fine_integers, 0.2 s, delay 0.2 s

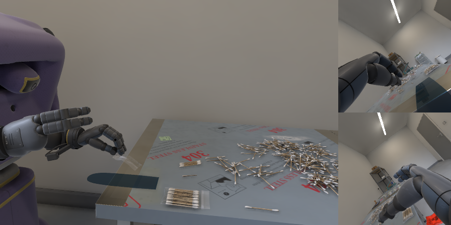R 517 -219 197, 62 78 1, 74 -59 31, 83, tips 17 -11 104, 26 92 107, 7 92 107. L 559 -54 69, 83 -1 -55, -55 -1 -83, 0, tips 16 -33 107, 26 -44 108, 7 -44 108. Camera 751 -665 332, -9 97 -24, 99 11 4
51662,-21943,19720,-16044,-11222,-19008,8260,1666,-1082,10422,2632,9174,10657,718,9174,10657,55923,-5407,6928,-16330,16294,-8886,0,1639,-3288,10747,2632,-4436,10848,718,-4434,10847

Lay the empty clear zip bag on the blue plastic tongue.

51643,-21932,19697,-16039,-11240,-19009,8260,1666,-1081,10422,2632,9174,10657,718,9174,10657,55890,-9466,7027,-16322,16405,-8907,0,1654,-4087,10529,2632,-3868,10607,718,-3967,10606
